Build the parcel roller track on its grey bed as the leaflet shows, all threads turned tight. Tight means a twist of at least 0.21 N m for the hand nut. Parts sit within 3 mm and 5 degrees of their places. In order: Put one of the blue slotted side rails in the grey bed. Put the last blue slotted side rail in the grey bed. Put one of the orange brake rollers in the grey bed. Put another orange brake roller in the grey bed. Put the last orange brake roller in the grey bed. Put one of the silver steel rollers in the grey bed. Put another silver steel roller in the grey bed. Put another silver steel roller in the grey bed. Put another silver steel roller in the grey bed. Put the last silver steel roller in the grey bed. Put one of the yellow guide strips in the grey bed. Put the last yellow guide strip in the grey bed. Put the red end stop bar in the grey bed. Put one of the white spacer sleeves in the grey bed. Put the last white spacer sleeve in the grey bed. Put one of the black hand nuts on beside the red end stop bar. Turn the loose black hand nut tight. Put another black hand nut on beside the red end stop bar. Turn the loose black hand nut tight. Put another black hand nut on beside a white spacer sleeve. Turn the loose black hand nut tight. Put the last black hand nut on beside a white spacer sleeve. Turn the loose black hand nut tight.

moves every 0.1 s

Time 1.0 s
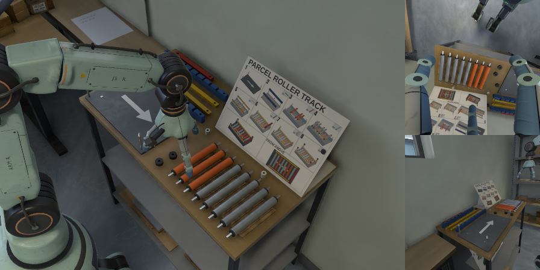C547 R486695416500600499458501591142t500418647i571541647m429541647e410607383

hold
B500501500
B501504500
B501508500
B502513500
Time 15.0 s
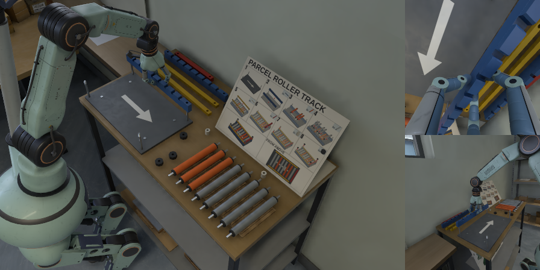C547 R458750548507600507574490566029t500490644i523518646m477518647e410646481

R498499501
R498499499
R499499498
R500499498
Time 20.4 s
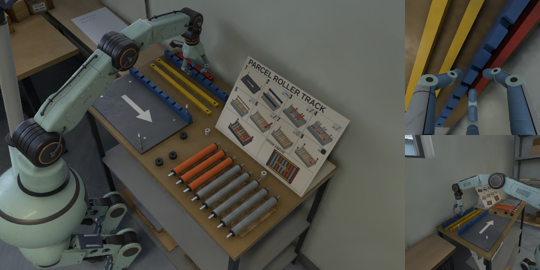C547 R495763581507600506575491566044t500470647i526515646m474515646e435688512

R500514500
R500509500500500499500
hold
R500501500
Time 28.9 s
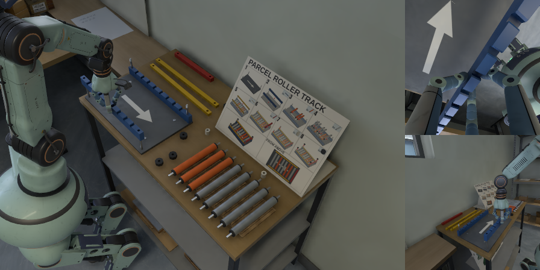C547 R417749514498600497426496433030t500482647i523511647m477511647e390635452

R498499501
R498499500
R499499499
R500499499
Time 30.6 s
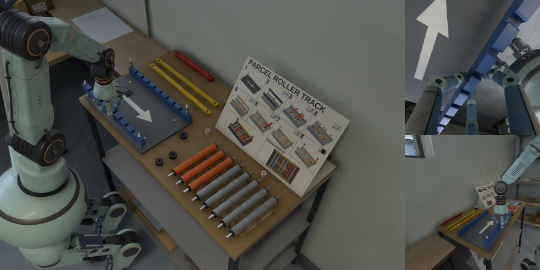C547 R417759514497600497426496433030t500482647i523511647m477511647e393636458

R500518500
R500514500
R500509500
R500505500
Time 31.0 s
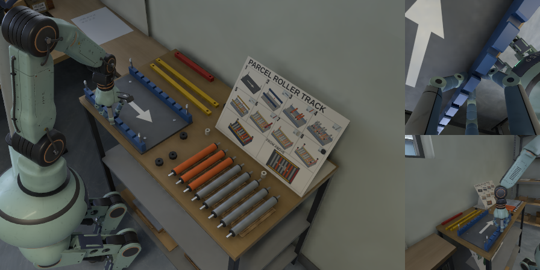C547 R417765514497600497426496433030t500482647i523511647m477511647e396637463

hold
hold
hold
R500501500t500511495i500502500m500502499
Rt500504499i500501500m500501500
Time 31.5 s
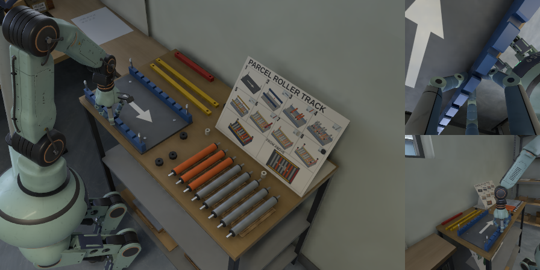C547 R417765514498600497426496433030t500483647i523514647m477513647e396637463

Rt500498500i501500500m499500500
Rt500495500i503499500m497499500
Rt500494500i505500500m495500500
R500500500t500488500i508503500m493503500
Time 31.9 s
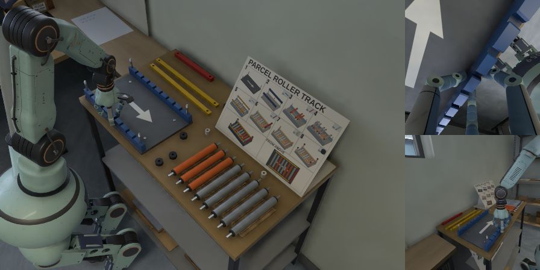C547 R417765514498600497426496433039t500478647i526514647m473513647e396637463

Rt500491500m495503500
Ri502502500m500502500
R500499500i497499500m503500500
R500493500i495499500
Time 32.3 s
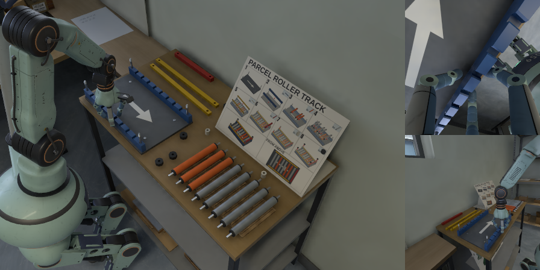C547 R417765514498600497426496433047t500470647i529516647m472516647e396637463

R501486500500501500500
R504479498500506500500
R508475496500514499500m501500500
R516477491499528499500
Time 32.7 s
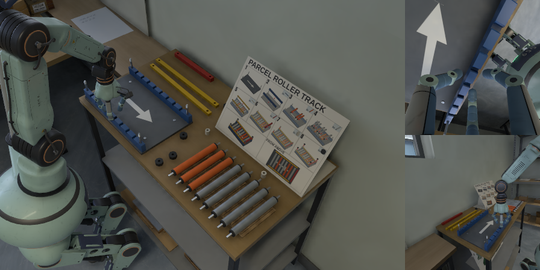C547 R419755513498600498416497445044t500470647i526515647m474515647e392636456

R524483486498540499500
R530487484498548499500
R531490483498551499500
R533492482498552498500
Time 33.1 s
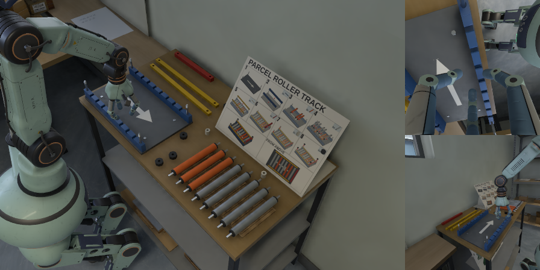C547 R432750505497600497401498515044t500470647i526515647m474515647e389635454

R533494481498553498500
R533495481499553498500
R532497481499552498500
R532497481498553498500
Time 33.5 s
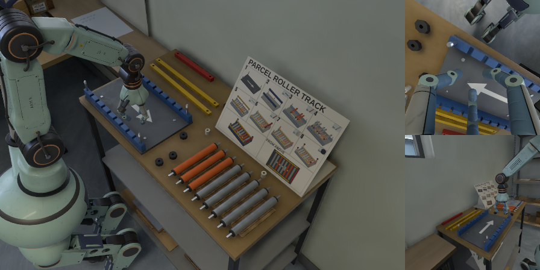C547 R446748497498600498442500581044t500470647i526515647m474515647e390635456

R532498481498552499500
R532499480499553499500
R532500481499553498500
R532500480499553498500
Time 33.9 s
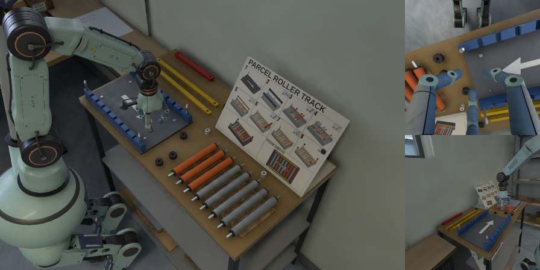C547 R460747488498600498519502598044t500470647i526515647m474515647e395636459

R531501480499553499500
R530502480499552499500
R531503480499553499500
R530503481499553499500
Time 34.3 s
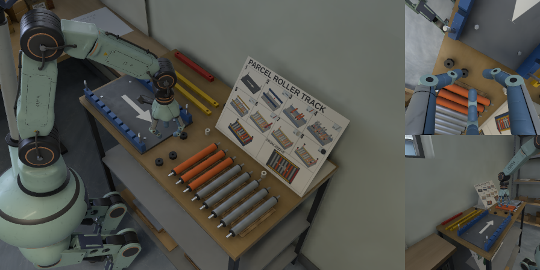C547 R474748479498600499583502555044t500470647i526515647m474515647e403639461

R530504481499553499500
R530505480500553499500
R530507480500553498500
R530509481500553499500
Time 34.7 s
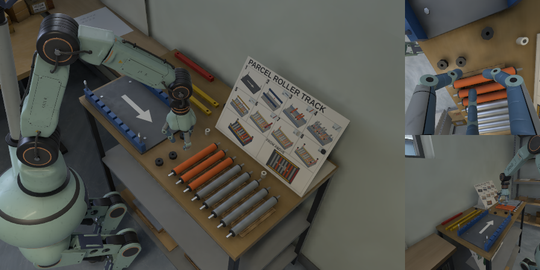C547 R487751471499600500598501479044t500470647i526515647m474515647e413642462

R529512482500552499500
R525516485500545499500
R520518488500536499500
R512518492500522499500
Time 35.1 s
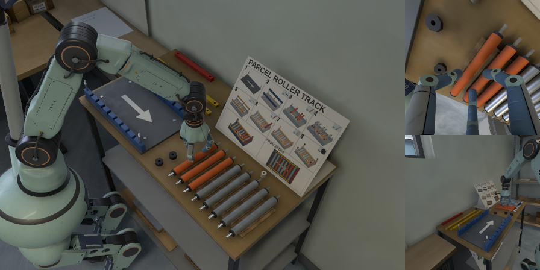C547 R497758465500600501567501426044t500470647i526515647m474515647e423647461

R505515497499509499500
R500508500
R499503500500500500500
R500500500
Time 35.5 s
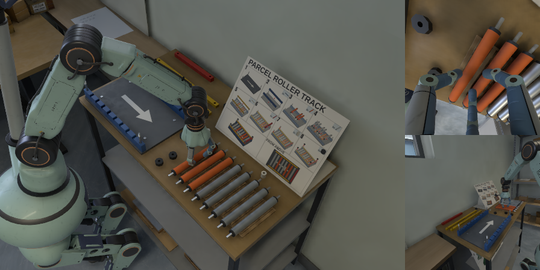C547 R497761464500600500564500423044t500470647i526515647m474515647e426649461

hold
hold
hold
R499503499t500503499i497498499m504498499
R499507499t500507498i492495497m508495497
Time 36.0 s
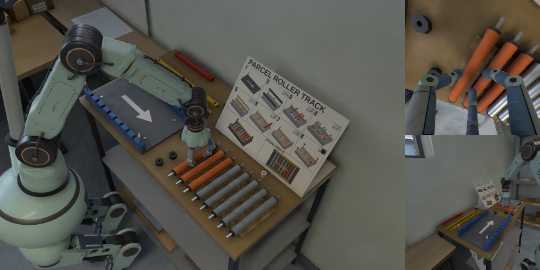C547 R497762464500600500564500423040t500472646i524514646m476514647e426649461

R499512499t500503499i497498499m503498499
R500515500t500499501i502500501m498501501
R500513500
R500509500m498501501
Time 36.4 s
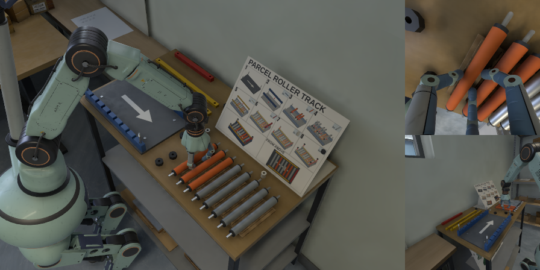C547 R497767464500600500564500423039t500472647i524513646m476513646e429651461

R500505500i501501500
hold
Rm499502500
hold
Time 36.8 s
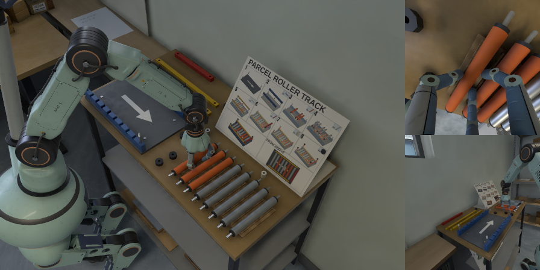C547 R497768464500600500564500423039t500472647i524513646m476513646e429651461

Ri500502501
Rt500508501i498500500m501500500
Rt500512498i498500501m502500501
Rt500515496i497500501m503500501
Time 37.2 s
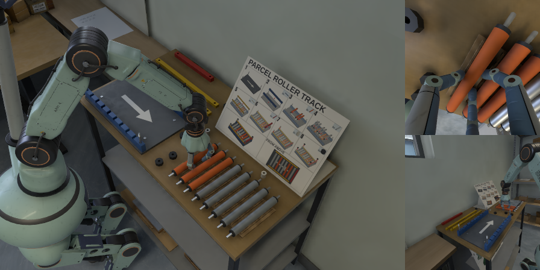C547 R497768464500600500564500423036t500476648i523514647m476514647e429651461

Rt500517494i497500501m504500501
Ri496498500m505498500
Ri497497499m505497499
Ri498495497m505495497
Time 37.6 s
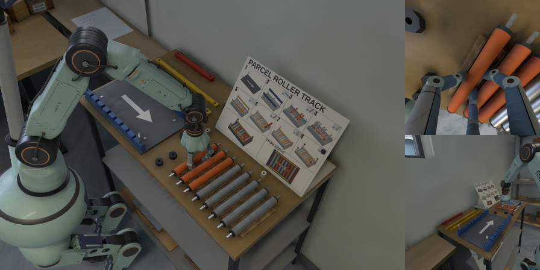C547 R497768465500600500564500423034t500479647i523515648m477515648e429651461

Ri500494498m502494498
hold
hold
R502495498
R501487499
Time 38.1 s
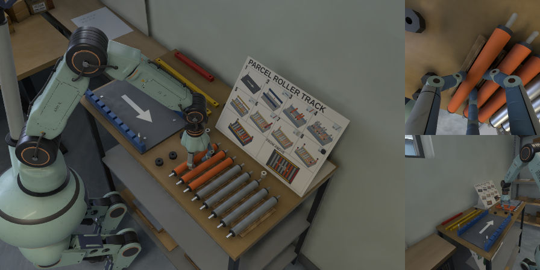C547 R497767464500600500564501423035t500479647i524515647m477515647e429651461

R496474505
R488463513500499500500
R477459525
R468463535500499500500
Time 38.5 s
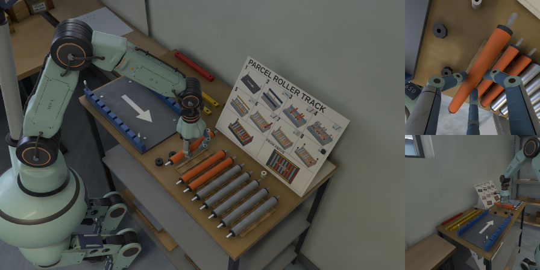C547 R492753470500600500565500424035t500480647i524516647m477516647e418645462

R462470542
R459478545500498501500
R458487547
R457494548501499501500
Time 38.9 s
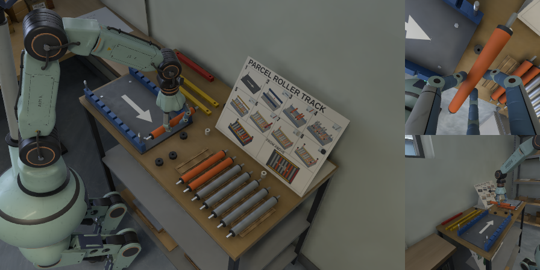C547 R474743489501600500566499425035t500480647i524516647m477516647e403639462

R457503547501498501500
R459512545
R469523535
R479530524
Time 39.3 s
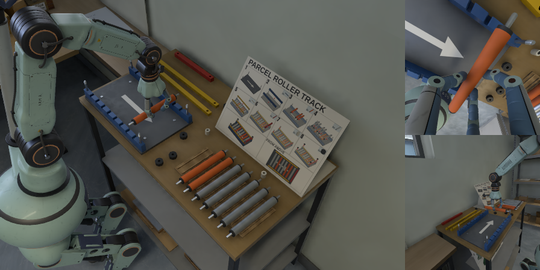C547 R458748507501600500568499426035t500480647i524516647m477516647e400638463

R489527512
R496518504
R499510500
hold
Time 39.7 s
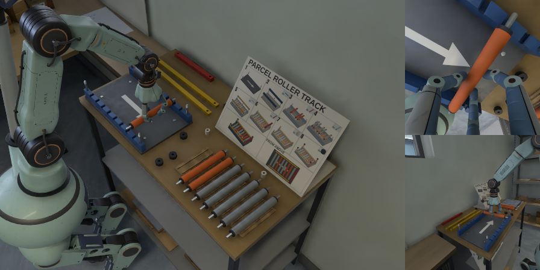C547 R455757511500600500568500426035t500480647i524516647m477516647e404640467

hold
hold
hold
R499502501500501500500
R499505502499502500500
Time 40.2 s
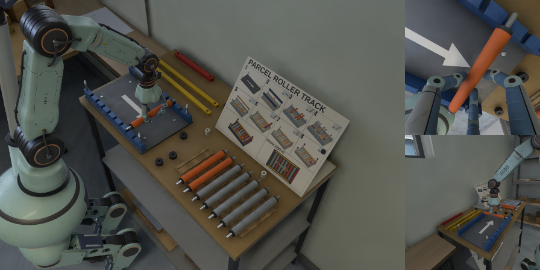C547 R455758511500600500567500426035t500480647i524516647m477516647e404640467

R499508502499502500500
R500510501
R500509500
R499507500
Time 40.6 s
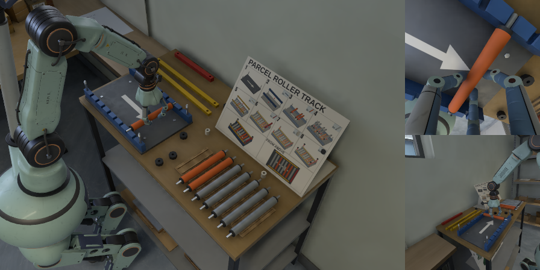C547 R455762511500600500566500425035t500480647i524516647m477516647e406641469

hold
hold
hold
R501500499t500506498i500498500m500498500
Rt500501500i499500500m501500500
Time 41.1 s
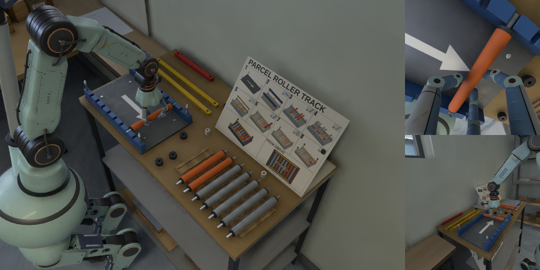C547 R455762511500600500566500425035t500480647i524516647m477517648e406641469

R502500498t500498500i502501500m498501500
R502500497t500496500i504502500m496502500
Rt500497499i505502500
R501500499t500498499i501500500m499500500
